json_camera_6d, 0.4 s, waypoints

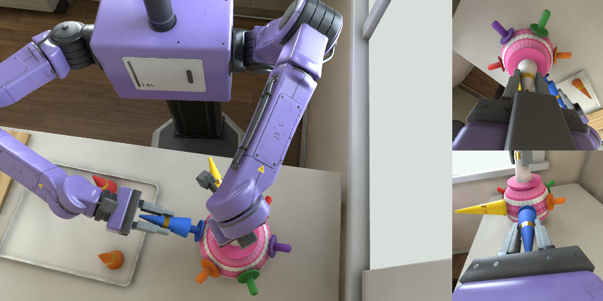R -137 165 785, 91 31 26, -18 88 -43, 31. L 21 164 700, 2 39 92, -88 44 -17, 33. Base. Camera 927, -1 -38 -93
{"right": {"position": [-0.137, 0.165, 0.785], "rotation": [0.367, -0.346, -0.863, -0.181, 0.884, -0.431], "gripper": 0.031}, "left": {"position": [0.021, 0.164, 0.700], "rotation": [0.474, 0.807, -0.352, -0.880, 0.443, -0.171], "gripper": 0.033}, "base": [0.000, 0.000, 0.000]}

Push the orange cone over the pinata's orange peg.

{"right": {"position": [-0.110, 0.175, 0.793], "rotation": [0.367, -0.346, -0.863, -0.180, 0.884, -0.431], "gripper": 0.026}, "left": {"position": [0.021, 0.167, 0.708], "rotation": [0.474, 0.810, -0.345, -0.880, 0.444, -0.167], "gripper": 0.023}, "base": [0.000, 0.000, 0.001]}
